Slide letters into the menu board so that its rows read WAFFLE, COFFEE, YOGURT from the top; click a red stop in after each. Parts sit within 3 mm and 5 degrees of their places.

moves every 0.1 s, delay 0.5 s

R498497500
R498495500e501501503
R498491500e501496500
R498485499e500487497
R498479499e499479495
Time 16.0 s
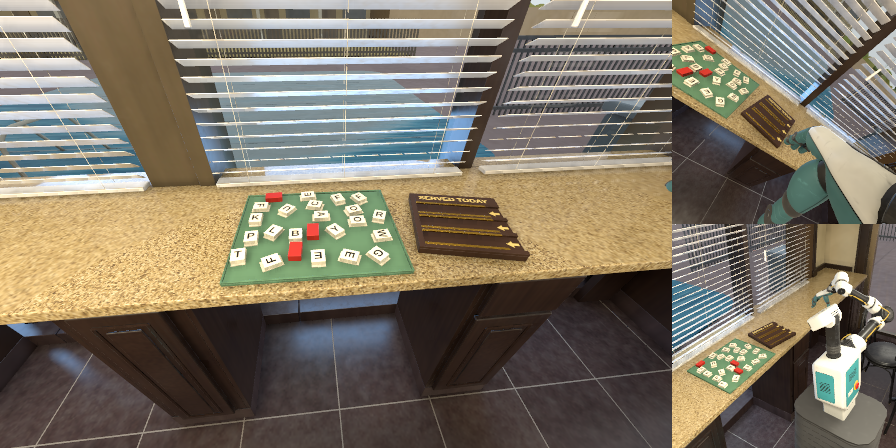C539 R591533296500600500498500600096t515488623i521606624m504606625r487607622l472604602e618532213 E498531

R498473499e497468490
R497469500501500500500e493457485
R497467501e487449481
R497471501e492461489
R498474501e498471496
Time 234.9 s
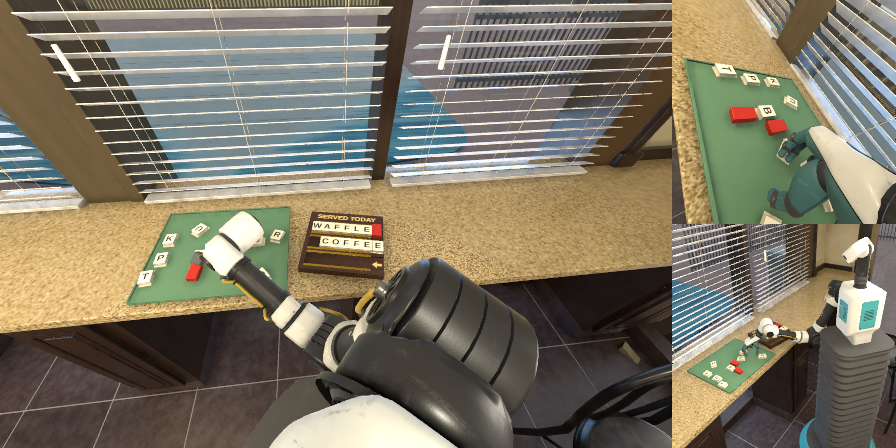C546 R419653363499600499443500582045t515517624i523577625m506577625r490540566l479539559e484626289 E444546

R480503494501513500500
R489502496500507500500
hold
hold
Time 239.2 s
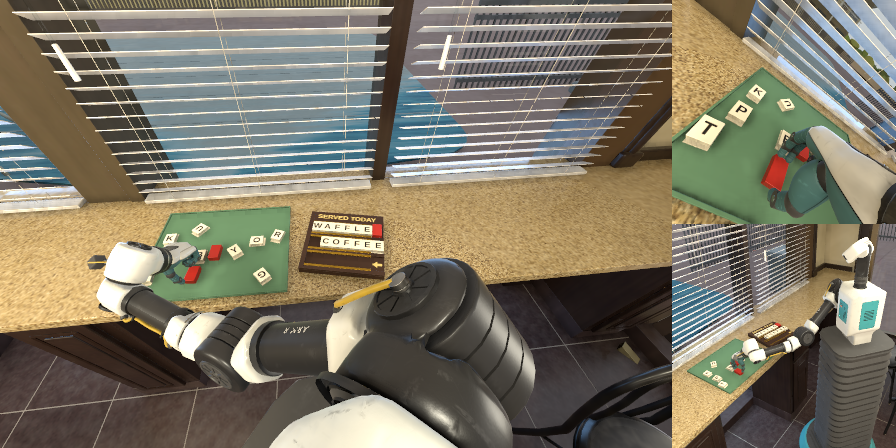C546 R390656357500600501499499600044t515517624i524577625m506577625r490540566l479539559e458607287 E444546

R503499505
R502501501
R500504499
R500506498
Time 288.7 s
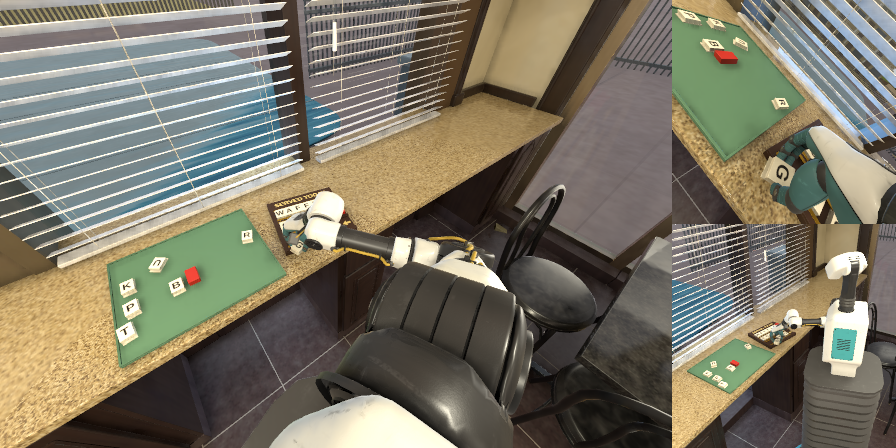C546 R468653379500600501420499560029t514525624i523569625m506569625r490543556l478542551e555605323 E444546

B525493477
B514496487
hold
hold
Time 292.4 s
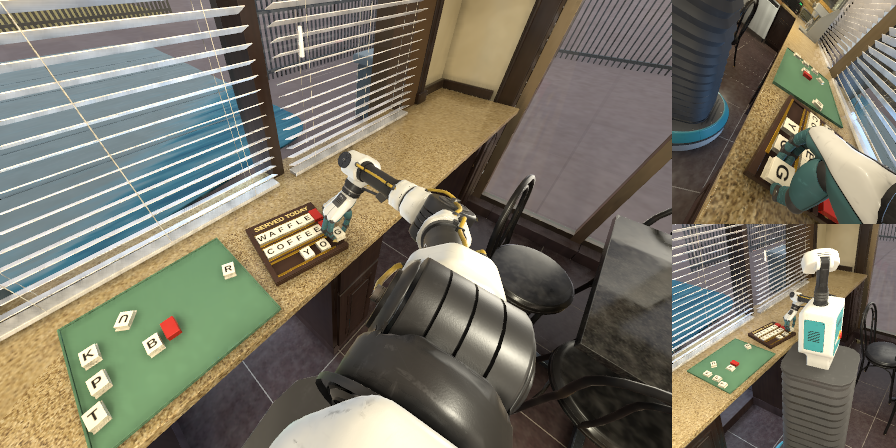C546 R499655392500600500416500445029t514525624i523569625m506569625r490543556l478542551e547590337 E444546

R499505498m500494499
R499505498
R500504499
R500502498
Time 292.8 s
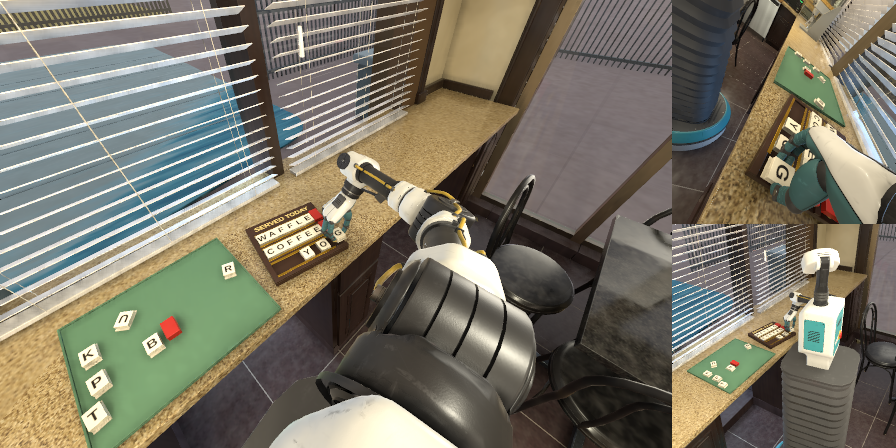C546 R499657392502600499416501446029t514525624i523569625m506569625r490543556l478542551e547591337 E444546

R500501498
hold
hold
hold
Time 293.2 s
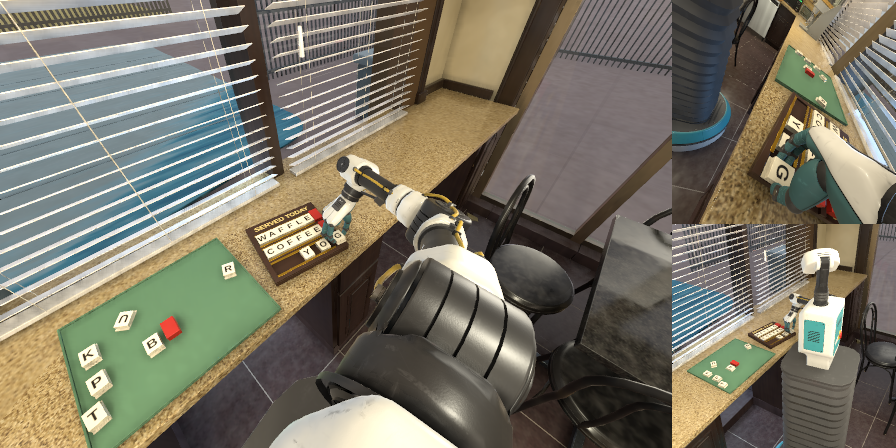C546 R499659392502600499416501446029t514525624i523569625m506569626r490543556l478542551e546592336 E444546

Rt502512497i500494499m499495499
Rt501504499i500498499m500498499
Rt500499500i500501500m500501500
Rt500497500i500503500m500503500
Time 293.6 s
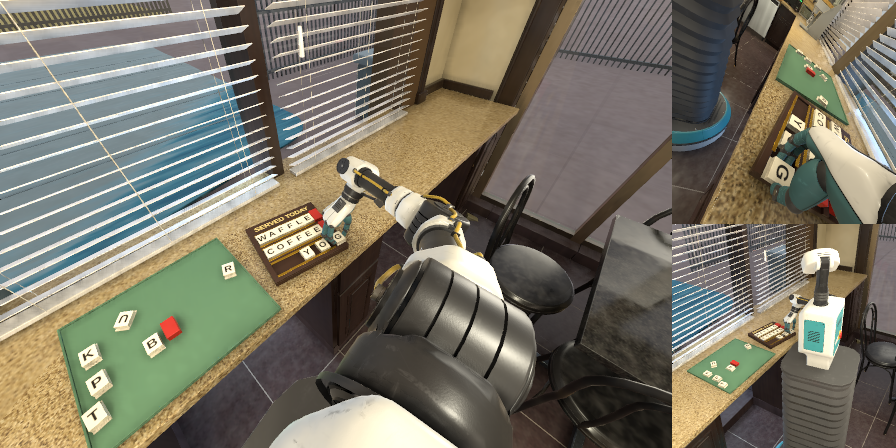C546 R499660392502600499416501446029t514525624i523569625m506569626r490543556l478542551e545593336 E444546

Rt500495500i500505500m500505500
Rt500494500i500506500m500506500r500499502l500499504
Rt500496500i500503500m500504499r500498506l500499503
Rr500500505l501498506
Rt501500500r500500502l501499503
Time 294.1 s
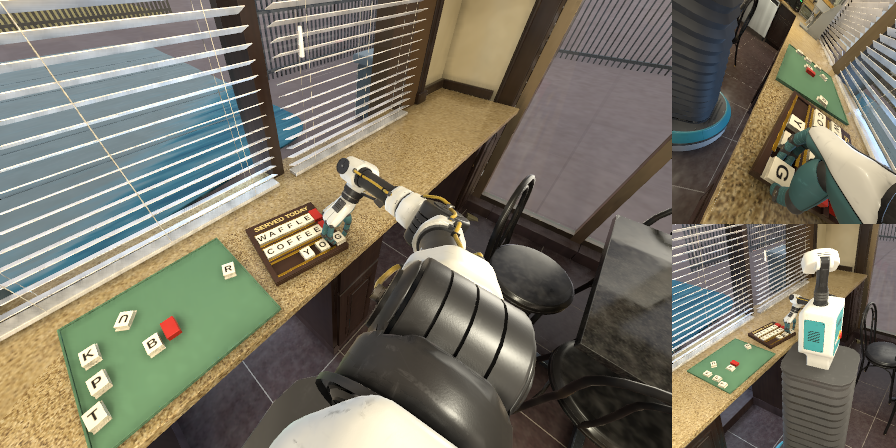C546 R499660392502600499416501446032t514523624i524570625m506570626r490543556l478542551e545593336 E444546

R499497498m500499500r500500502l500500503
R497497497r500500502l500500502
R493497494r500500502
R488498491r500500502
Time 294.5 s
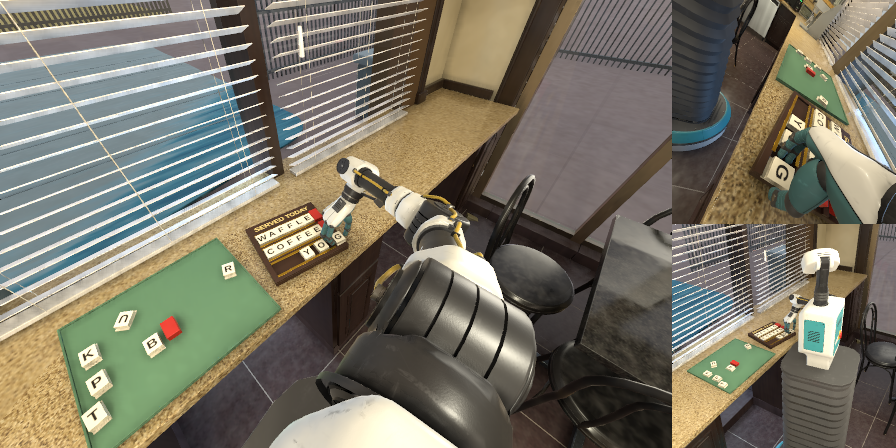C546 R499660392502600499416501446043t514518624i524576625m506576625r490541560l478541554e545593336 E444546

R483498487l501500501
R480498485
R480498485r500499501
R481498486
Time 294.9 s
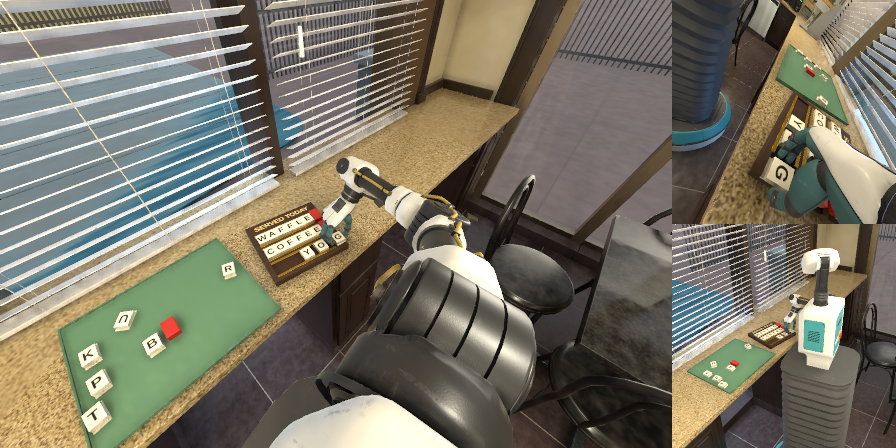C546 R499660391502600499416501446042t515518624i524575625m506575625r490541563l478540558e546593336 E444546

R484497488r500499501
R488495491
R493489494
R496482497
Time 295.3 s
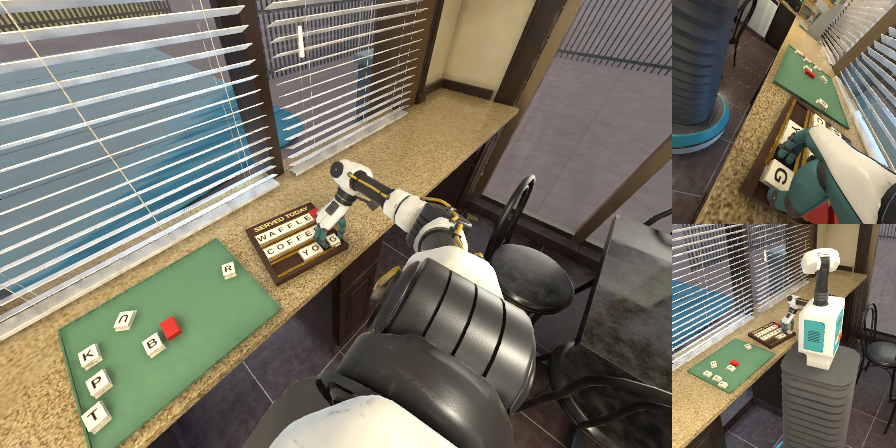C546 R492660387502600499416501446042t515518624i524575625m506575625r490541565l479539559e546595335 E444546

R493481496500501500500
R486485493500502500500
R472493487500504500500
R460497483500505500500
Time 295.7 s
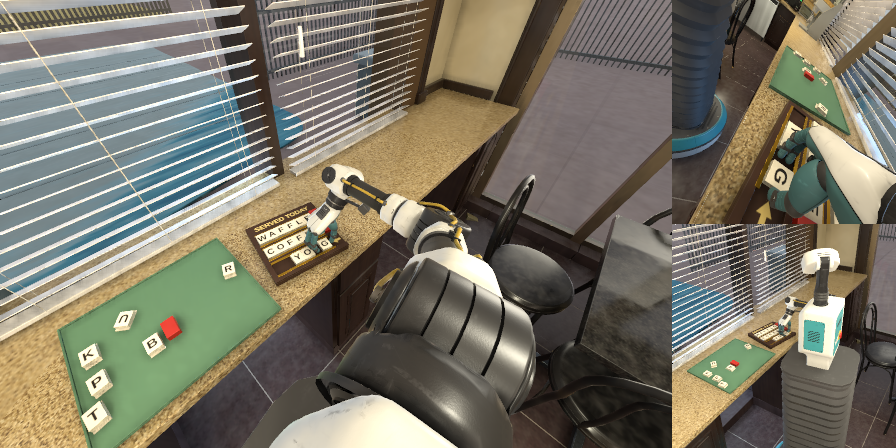C546 R487659383502600499416501446042t515518624i524575625m506575625r490540566l479539559e547595334 E444546

R447499478500507500500
R439498474501508500500
R431499471501510500500
R426499469501510501500
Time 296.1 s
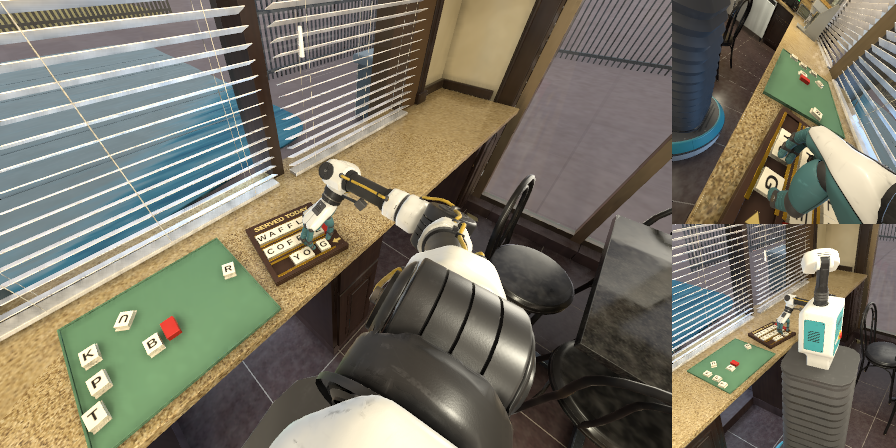C546 R483653382502600499415501448042t515518624i524575625m506575625r490540566l479539559e547594334 E444546

R422499467500511501500
R422498467501511501500
R422499467501511500500
R426499468501510500500
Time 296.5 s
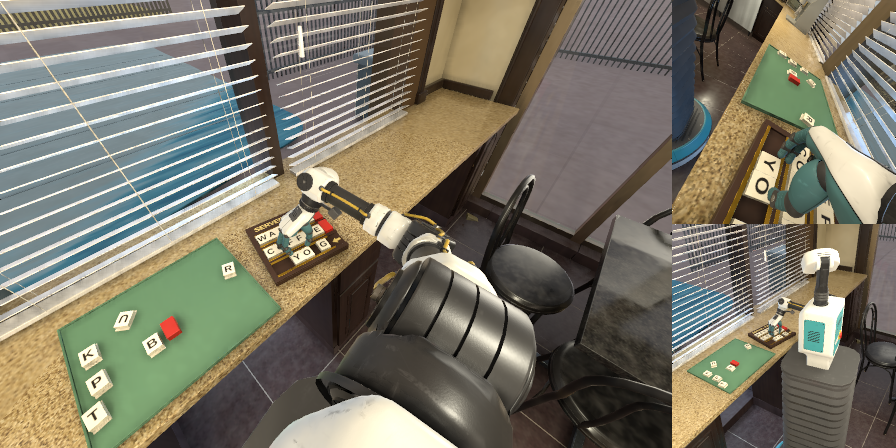C546 R462653373502600499410501456042t515518624i524575625m506575625r490540566l479539559e533608329 E444546

R430499470501510500500
R438500473501509501500
R448500477501507501500
R459501481501506500500
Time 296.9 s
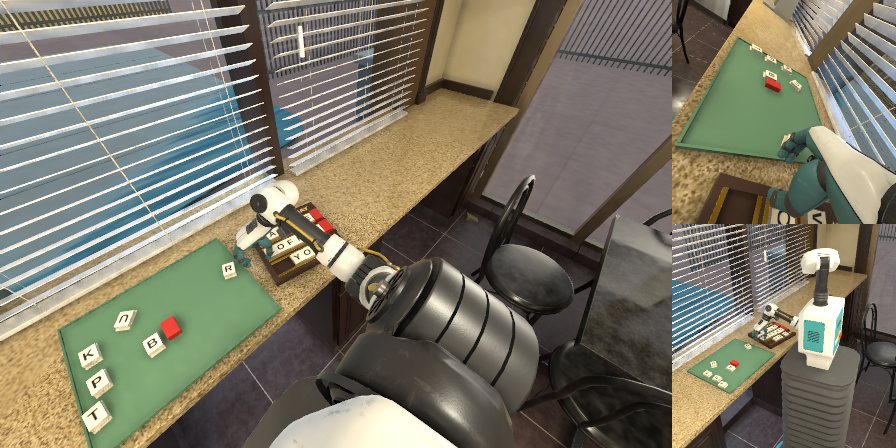C546 R433653362501600499405500470042t515518624i524575625m506575625r490540566l479539559e505621315 E444546

R473500487501504500500
R484500492
R493499496501501501500
hold
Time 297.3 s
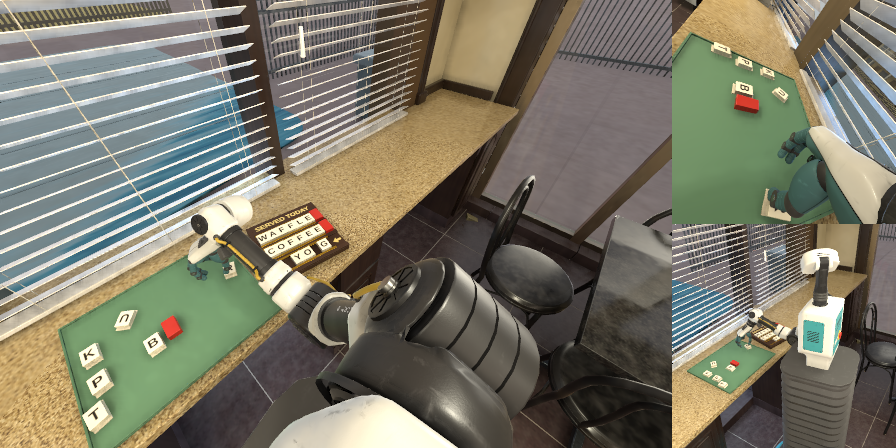C546 R407654352501600499402500482042t515518624i524575625m506575625r490540566l479539559e482620303 E444546

hold
hold
B500501500
B503508500
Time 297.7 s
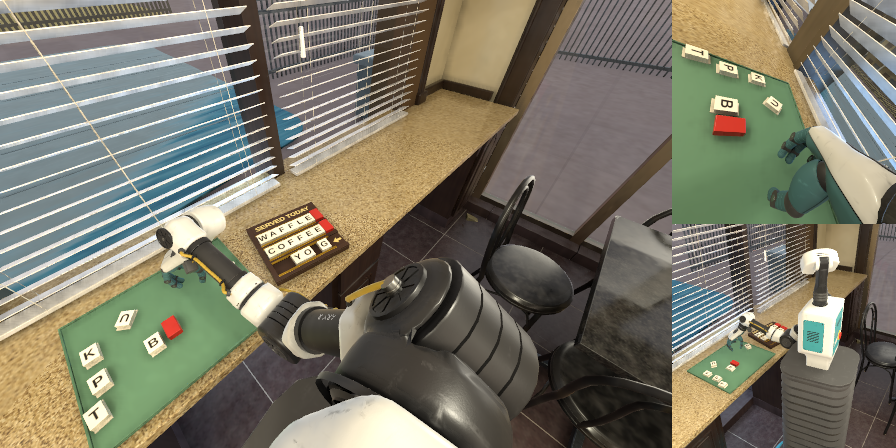C546 R396654348501600499401501486042t515518624i524575625m506575625r490540566l479539559e476618300 E444546

B509520501
B515535501
B519546502
B522552502
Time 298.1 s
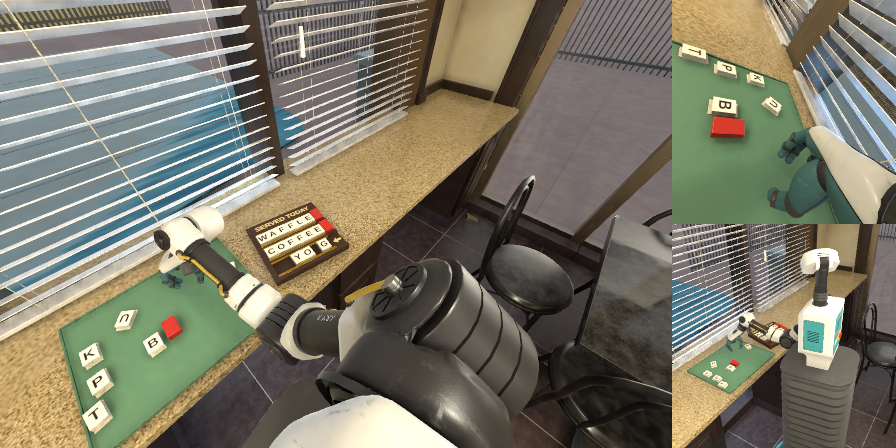C546 R396655348500600500401500487042t515518624i524575625m506575625r490540566l479539559e476618299 E444546

B523554502
B521551501
B517541501
B512529501
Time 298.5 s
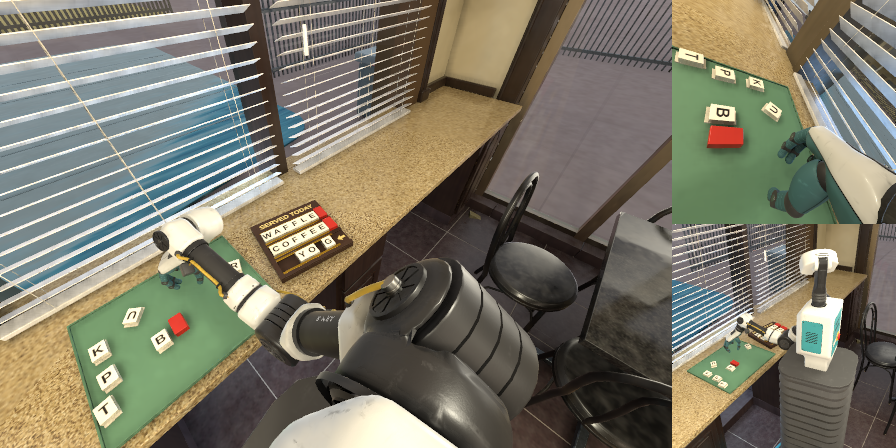C546 R394654346500600500401500487042t515518624i524575625m506575625r490540566l479539559e470618295 E444546

B506515501
hold
hold
hold
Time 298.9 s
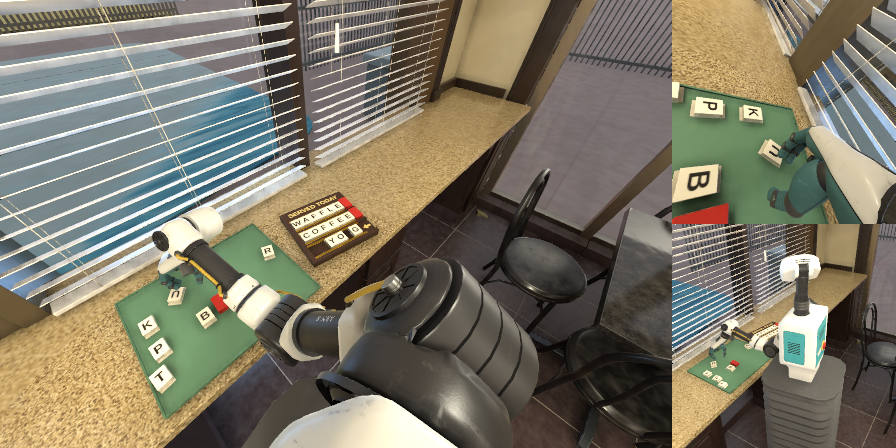C546 R397655348501600500401501487042t515518624i524575625m506575625r490540566l479539559e476618299 E444546

hold
hold
hold
hold
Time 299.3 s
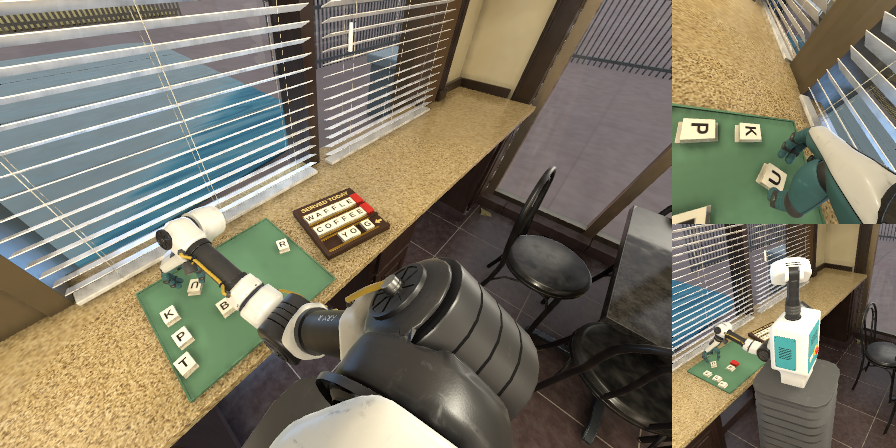C546 R397655348500600500401500487042t515518624i524575625m506575625r490540566l479539559e478618300 E444546

hold
hold
hold
R499499500
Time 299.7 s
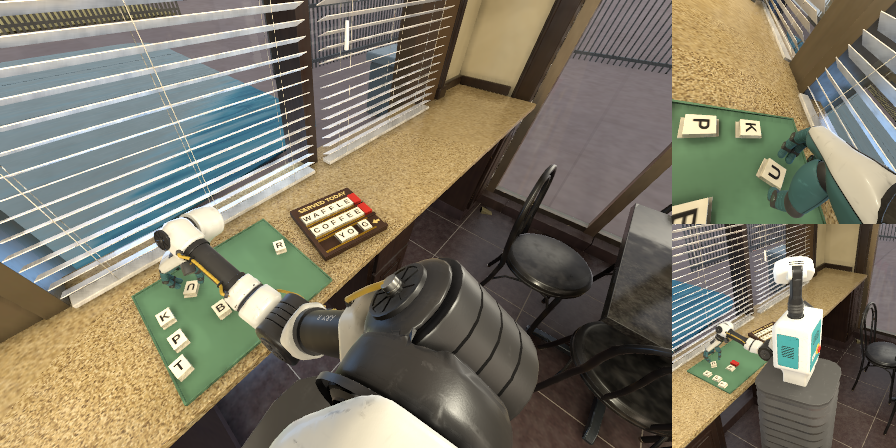C546 R396655347500600500401500487042t515518624i524575625m506575625r490540566l479539559e475618299 E444546

R497501500
R496505501
R497510502
R498512501500501501500
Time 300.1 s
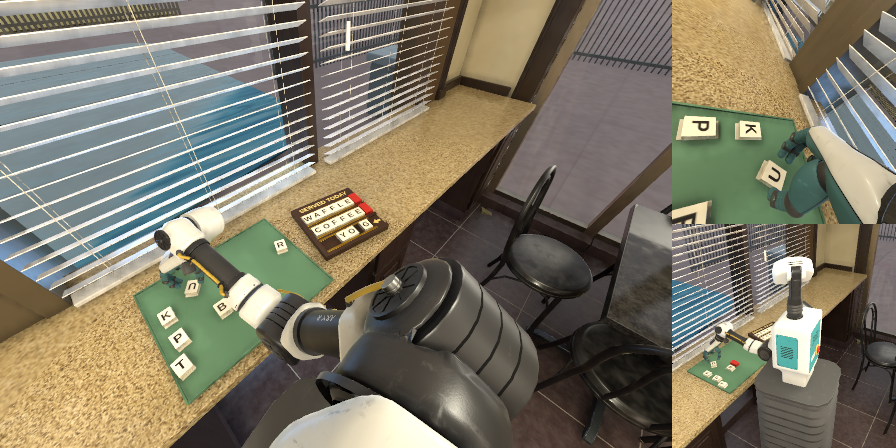C546 R396655348500600500401500487042t515518624i524575625m506575625r490540566l479539559e476618299 E444546

R499513500
R500511499
R500508499
R500504498
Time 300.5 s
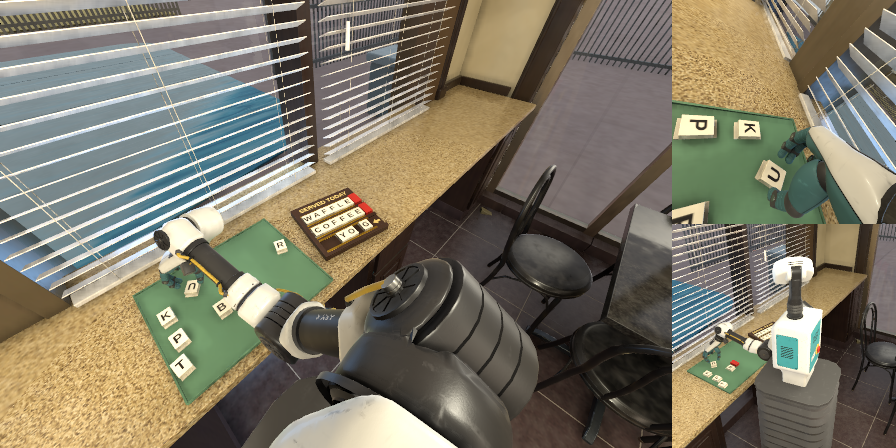C546 R395656348500600500401500487042t515518624i524575625m506575625r490540566l479539559e475617300 E444546

hold
hold
R501498499
hold
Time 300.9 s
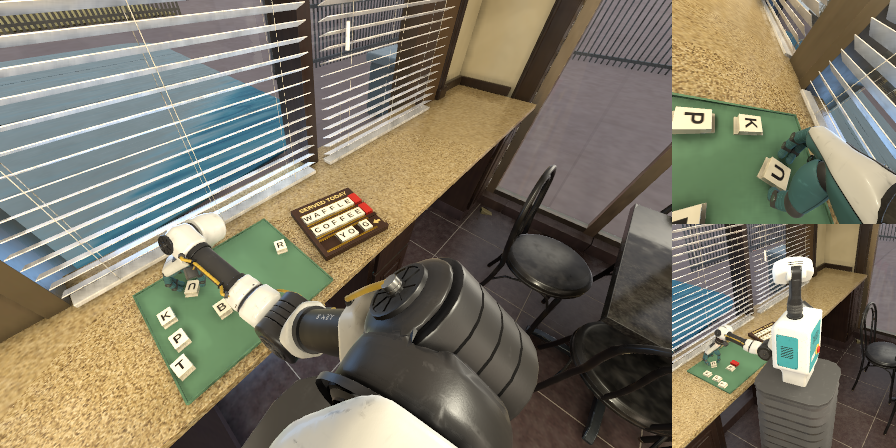C546 R395662349500600500401500488042t515518624i524575625m506575625r490540566l479539559e475617300 E444546

Rt500512500i500489500m500489500
hold
Rt500504500i500496500m500496500
Rt500504499i499501500m500500499
Rt501512497i499498499m500498498r500500497l500500498
Rt502517495i499494498m500494497
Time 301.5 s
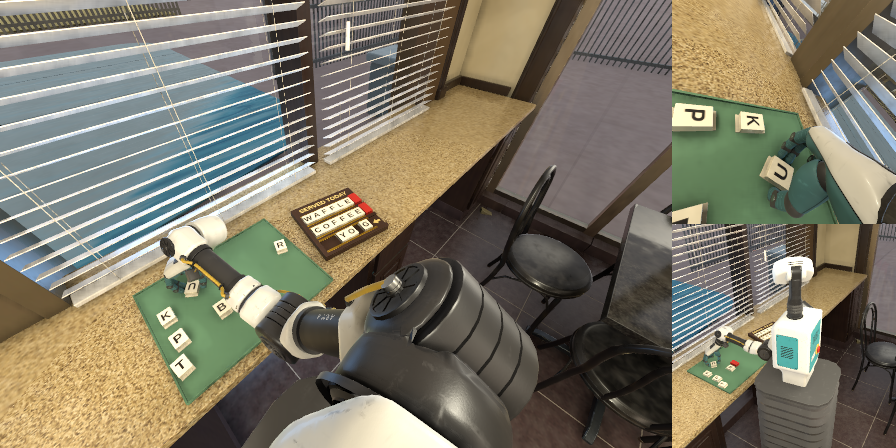C546 R395663349500600500401500488041t515518624i524575625m506575625r490540566l479539559e476618300 E444546

R500495499t501515496i499493498r500500497l501500497
R500488499t501515496i499490498m499490497r500500497
R501480499l501501498
R502475499500501500500r500500497l500500498
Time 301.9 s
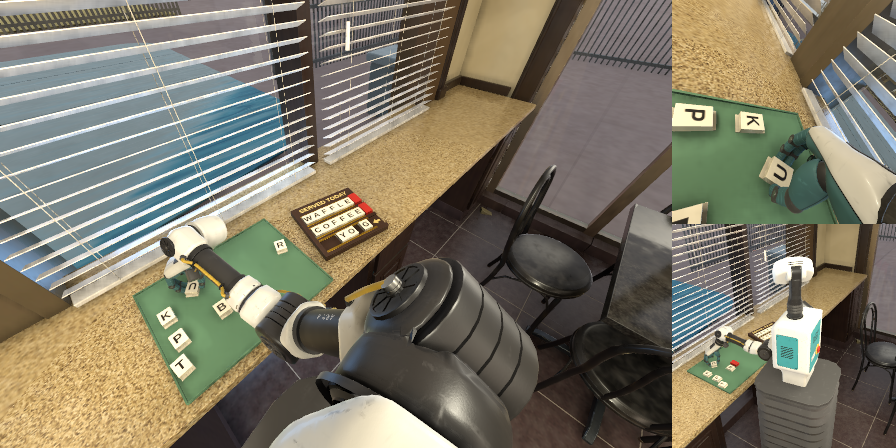C546 R395663349500600500401500488031t515524624i524570626m506570625r490540566l479539559e476618300 E444546

R507477502500504500500t501516496m500492498l500500498
R514483506500508500500r500501497l500500498
R523491510500512499500
R531495514500516499500r500501498l500501498
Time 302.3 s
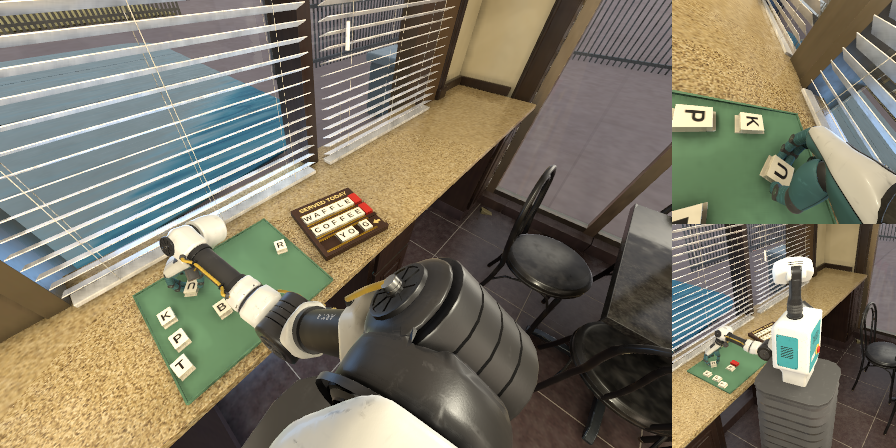C546 R395660349499600500401499488029t515526624i523570625m506569625r490540562l479540556e475617300 E444546

R538497517500521500500
R545498521501525500500
R551499523500529500500r499501499l500501499
R556498527500532500500
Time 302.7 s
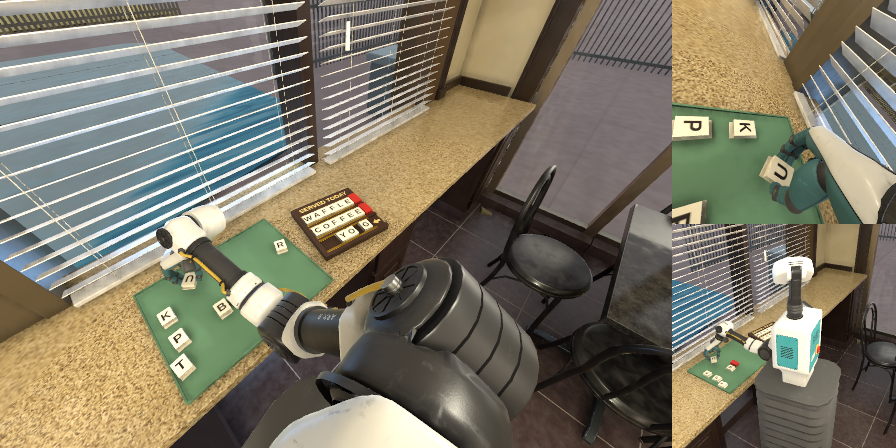C546 R398653351499600500400499495029t515525624i523569625m506569625r490541558l479540553e479620300 E444546

R560498529500534500500
R565498531501536499500r500502499
R569499533500538499500
R570498534500540500500
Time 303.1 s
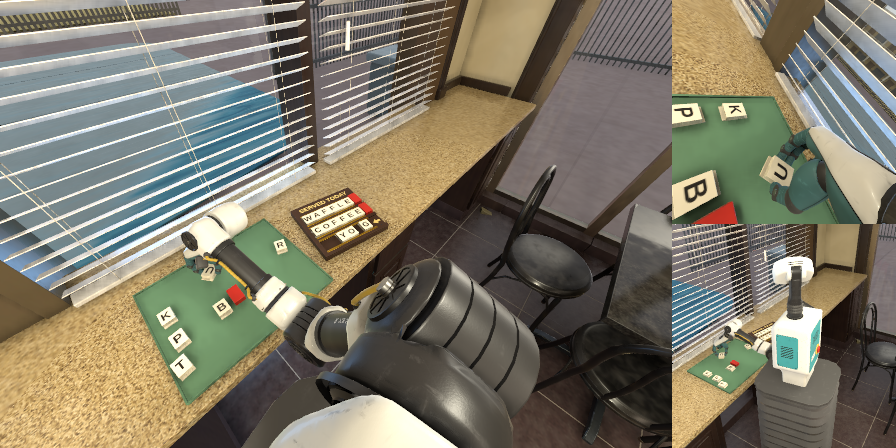C546 R414653358500600500403500524029t515525624i523569625m506569625r490541557l478541552e494626300 E444546

R572498535500541500500
R573498535501542500500
R574498536500542499500
R573498536500542499500
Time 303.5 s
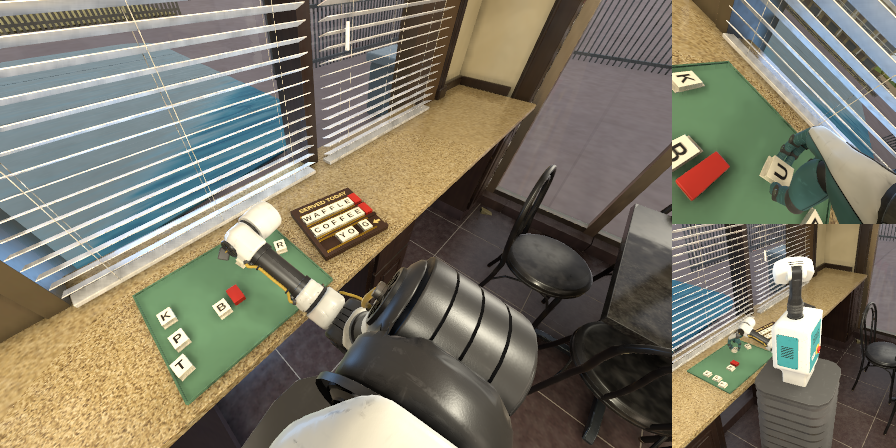C546 R437652369500600500424500564029t515525624i523569625m506569625r490543556l478542551e515628304 E444546

R571498536500541499500
R570499535500541500500
R567498533500539500500
R564498531500537500500
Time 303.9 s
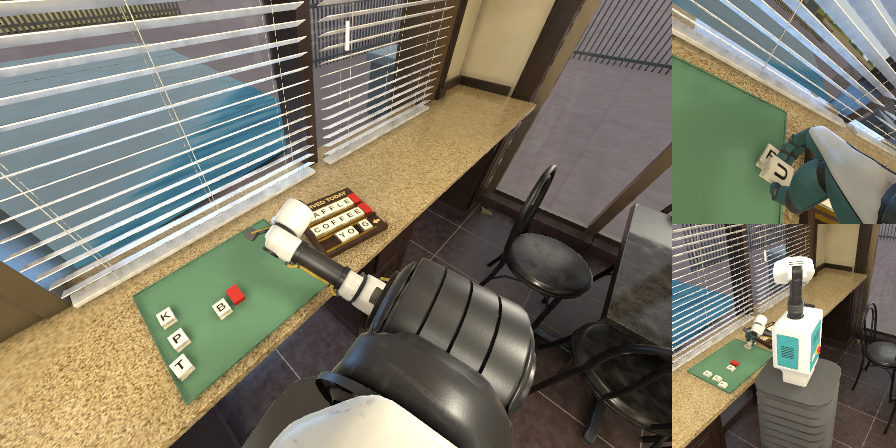C546 R465652383500600500468499595029t515525624i523569625m506569625r490543556l478542551e538621312 E444546

R560497529500535499500
R556498527500532499500
R550498524501529499500
R544499521501525500500
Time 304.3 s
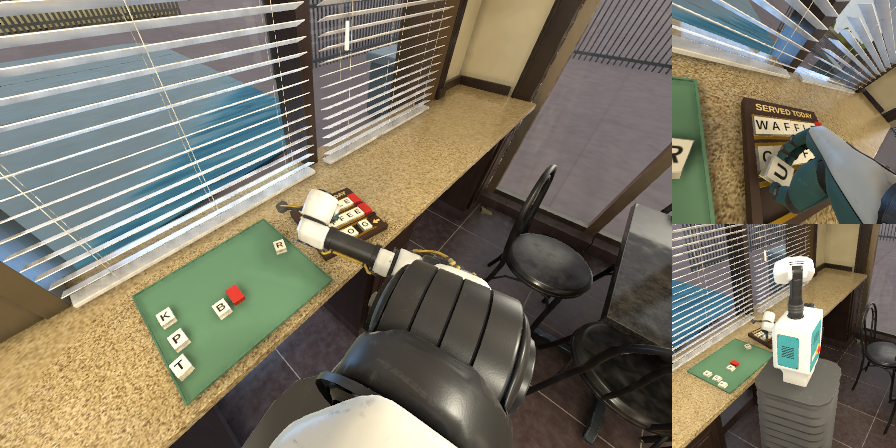C546 R493652396500600500522500598029t515525624i523569625m506569625r490543556l478542551e552607321 E444546

R537499517500521500500
R530500514500517500500
R521500510500512499500t500516496i500492498
R512500505500508499500
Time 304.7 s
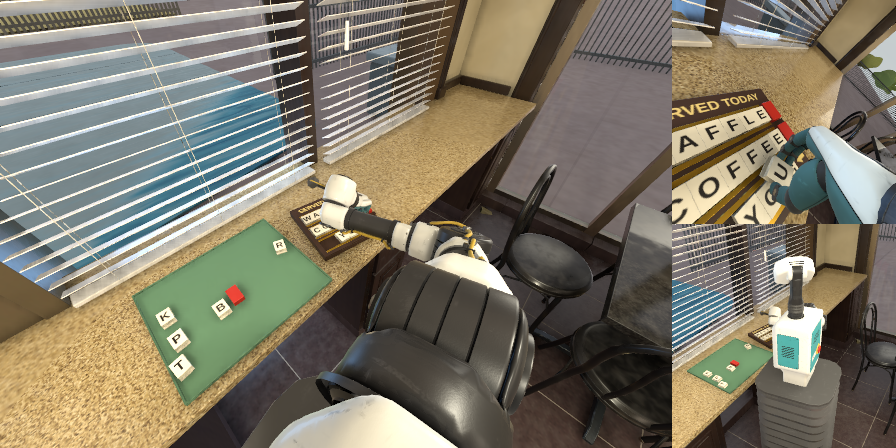C546 R516652407500600500562500578029t515525624i523569625m506569625r490543556l478542551e556597328 E444546

R505499502
hold
hold
R500498498
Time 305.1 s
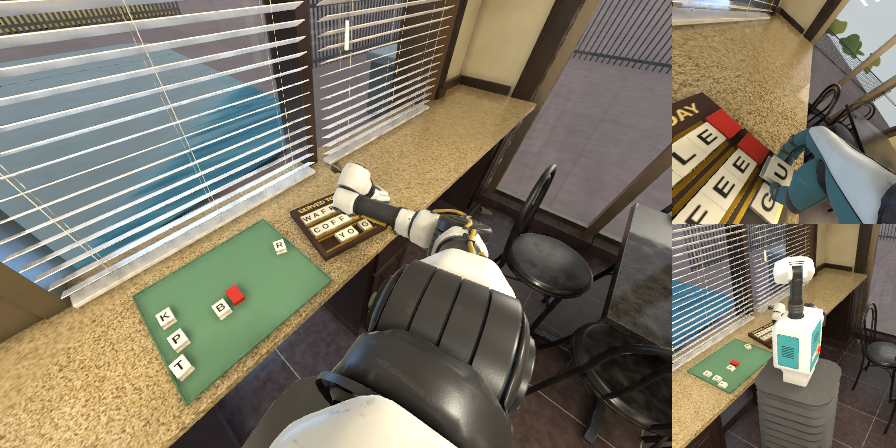C546 R530653414500600500581500558029t515525624i523569625m506569625r490543556l478542551e553596330 E444546

hold
hold
hold
B498501500
